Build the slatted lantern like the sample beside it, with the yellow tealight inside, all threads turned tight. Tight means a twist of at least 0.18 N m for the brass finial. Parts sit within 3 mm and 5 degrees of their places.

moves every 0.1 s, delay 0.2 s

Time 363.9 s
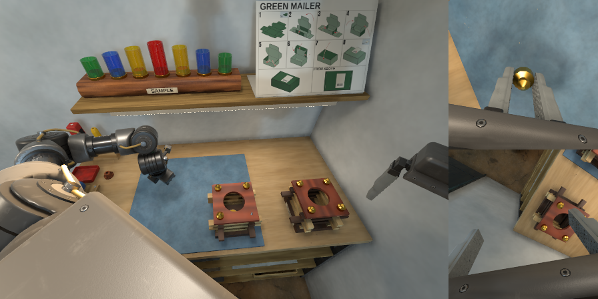C546 R581574285500600500427500568110e610476234 L437660367487592536583530453025e387584333 E532546

L518487490498506502500e525472528
L521487488498507502500e531472528
L524485487498508503500e538468531
L525484487498508503500e543467529
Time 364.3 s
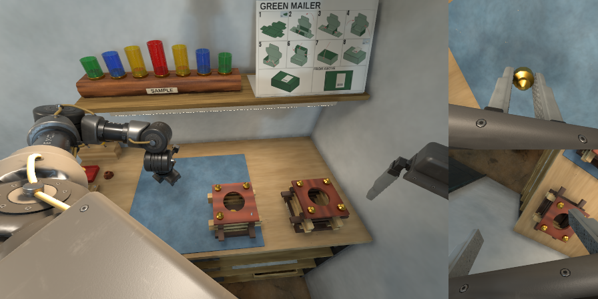C546 R581574285500600500427500568110e610476233 L445655363488593535578530445025e396572345 E532546

L530483485497510504500e551469528
L539481480495512504500e563470526
L545482476494514504500e573467522
L548485473493515504500e577467517
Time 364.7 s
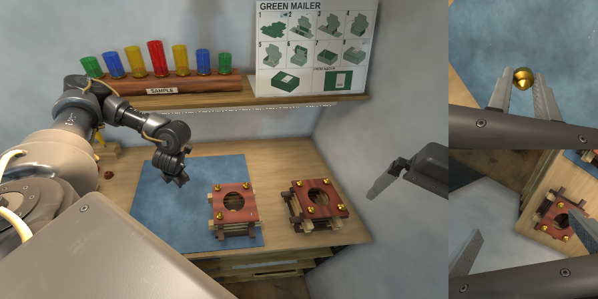C546 R581574285500600500427500568110e610477233 L457649357489594533568531434025e414559356 E532546

L550490472492516503500e575467508
L551495471491516502500e565475502
L551499471490515501500e553489498
L552500471490515499500e544498496
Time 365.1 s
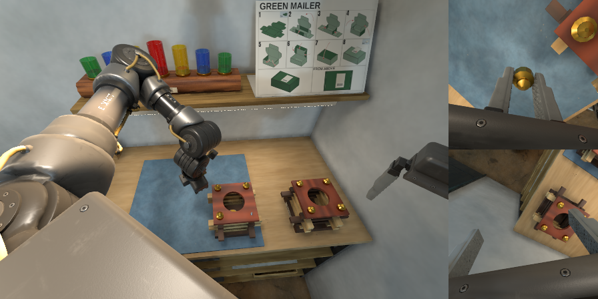C546 R581574285500600500427500568110e610476233 L477643346491596526550527418025e444545364 E532546

L551501472490515499500e539501495
L551501472490516499500e538503493
L551501472490515498500e534505492
L551500472491515497500e531505492
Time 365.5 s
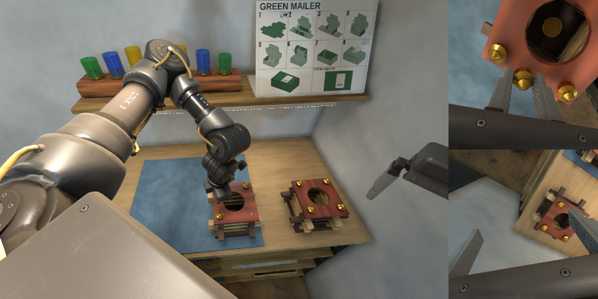C546 R581574285500600500427500568110e610477233 L498644334495599514531515406025e465543362 E532546

L544500475492513498500e528505492
L533500481494510498500e523503492
L519500489496506498500e511501496
L507500496e504500498
